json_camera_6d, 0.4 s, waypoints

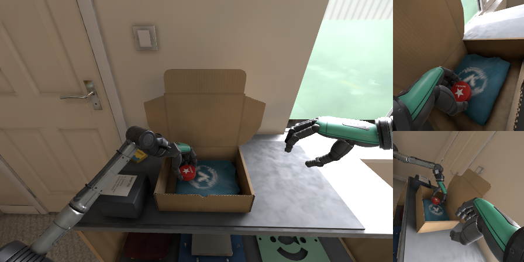R 250 56 404, -34 63 70, -73 -65 23, 40, tips 15 19 124, 21 74 126, 4 74 125, -13 75 122, -28 87 109. L -33 138 585, 19 87 45, -61 47 -64, 50, tips 15 -15 124, 21 -80 125, 4 -79 125, -13 -72 122, -27 -74 109. Base. Camera 1301, -1 -83 -55
{"right": {"position": [0.250, 0.056, 0.404], "rotation": [-0.599, 0.435, -0.672, -0.727, -0.648, 0.229], "gripper": 0.040, "thumb": [0.015, 0.019, 0.124], "index": [0.021, 0.074, 0.126], "middle": [0.004, 0.074, 0.125], "ring": [-0.013, 0.075, 0.122], "little": [-0.028, 0.087, 0.109]}, "left": {"position": [-0.033, 0.138, 0.585], "rotation": [0.767, 0.154, -0.623, -0.612, 0.469, -0.637], "gripper": 0.050, "thumb": [0.015, -0.015, 0.124], "index": [0.021, -0.080, 0.125], "middle": [0.004, -0.079, 0.125], "ring": [-0.013, -0.072, 0.122], "little": [-0.027, -0.074, 0.109]}, "base": [0.000, 0.000, 0.000]}

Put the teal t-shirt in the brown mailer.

{"right": {"position": [0.250, 0.056, 0.405], "rotation": [-0.597, 0.435, -0.674, -0.728, -0.646, 0.228], "gripper": 0.040, "thumb": [0.015, 0.019, 0.124], "index": [0.021, 0.074, 0.126], "middle": [0.004, 0.074, 0.125], "ring": [-0.013, 0.074, 0.122], "little": [-0.028, 0.080, 0.109]}, "left": {"position": [-0.033, 0.155, 0.596], "rotation": [0.767, 0.155, -0.622, -0.611, 0.471, -0.636], "gripper": 0.035, "thumb": [0.019, -0.051, 0.114], "index": [0.020, -0.057, 0.120], "middle": [0.004, -0.066, 0.121], "ring": [-0.013, -0.071, 0.122], "little": [-0.027, -0.074, 0.109]}, "base": [0.000, 0.000, 0.000]}
